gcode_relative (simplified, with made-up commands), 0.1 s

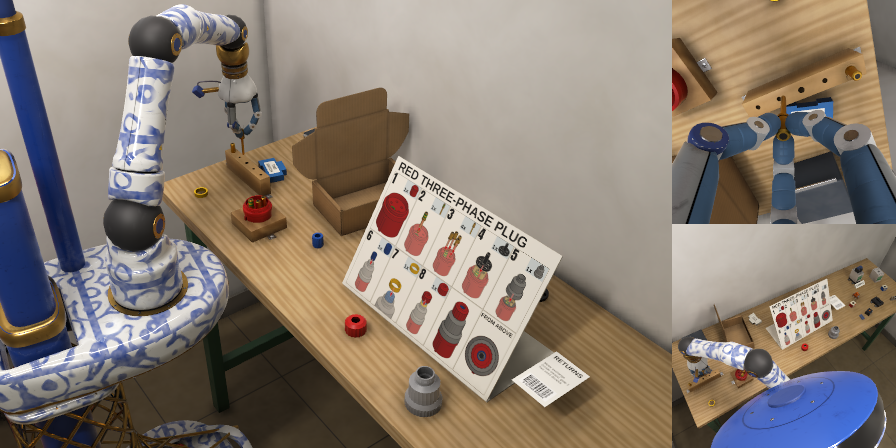R 405 353 1023, 1 1 -100, 70 72 1, 7, tips 0 -12 146, 10 4 146, -10 5 146. Base. Camera -125 -1267 1980, 35 73 -59, 90 -44 -2

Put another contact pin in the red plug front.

G91 G1 X-2.5 Y-21.0 Z0.4 A0.0 B0.0 C0.0 S0.0
